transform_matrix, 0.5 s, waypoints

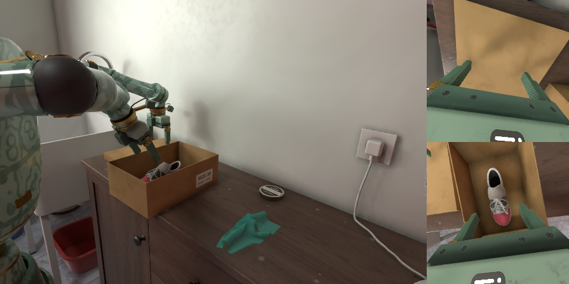R 425 171 141, 32 35 -88, 75 -66 1, 88. L 397 544 56, 0 -1 -100, 71 -70 0, 110. Camera 603 -605 450, 3 95 -32, 100 -2 3
right matrix: 0.581 0.750 0.318 0.425 0.664 -0.662 0.348 0.171 0.471 0.009 -0.882 0.141; gripper: 0.088
left matrix: 0.703 0.711 0.001 0.397 0.711 -0.703 -0.006 0.544 -0.003 0.004 -1.000 0.056; gripper: 0.110

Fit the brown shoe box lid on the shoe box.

right matrix: 0.591 0.758 0.277 0.411 0.674 -0.652 0.347 0.170 0.443 -0.018 -0.896 0.141; gripper: 0.078
left matrix: 0.703 0.711 0.008 0.400 0.711 -0.703 -0.001 0.543 0.005 0.007 -1.000 0.044
